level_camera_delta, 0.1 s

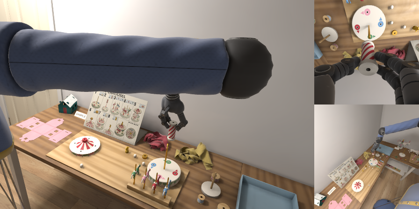R 136 558 894, 17 96 23, -81 0 59, 27, tips 0 -25 176, 15 25 178, -15 25 178. Base. Camera 1645, 4 45 89, 100 -10 0

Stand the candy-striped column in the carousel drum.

R490507490500500500485t500513496i500489497m500489497 B500500500
